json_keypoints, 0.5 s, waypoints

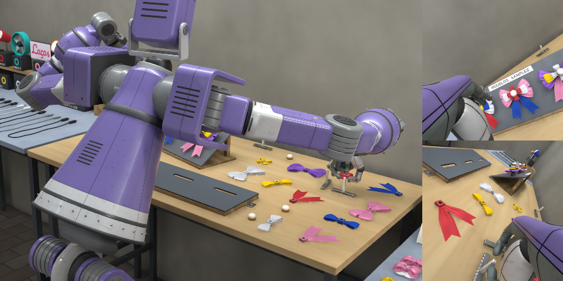R 552 -328 39, 0 1 -100, 2 100 1, 10, tips 17 29 106, 18 65 107, 6 43 74, -10 40 66. L 388 381 249, 0 0 -100, -100 0 0, 96, tips 15 12 123, 21 -106 124, 4 -106 125, -13 -107 122. Base. Camera -953 -992 690, 75 58 -32, 62 -79 3
{"right": {"points": [552.7, -329.0, 159.5, 552.2, -343.1, 39.3, 552.8, -313.1, 39.6], "thumb": [17.1, 29.1, 106.5], "index": [17.7, 64.7, 107.4], "middle": [6.2, 43.5, 74.3], "ring": [-10.1, 40.4, 66.0]}, "left": {"points": [387.6, 380.8, 369.3, 329.6, 380.8, 249.3, 445.6, 380.7, 249.3], "thumb": [15.0, 12.0, 123.1], "index": [21.1, -105.7, 124.2], "middle": [4.0, -106.2, 125.3], "ring": [-12.6, -106.9, 121.5]}, "base": [0.0, 0.0, 0.000]}

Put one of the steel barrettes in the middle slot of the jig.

{"right": {"points": [552.5, -328.0, 153.5, 552.1, -341.2, 33.5, 552.8, -315.1, 33.4], "thumb": [17.1, 33.1, 106.5], "index": [17.7, 61.7, 107.9], "middle": [6.1, 43.6, 74.8], "ring": [-10.1, 40.4, 66.2]}, "base": [0.3, 0.4, 0.001]}
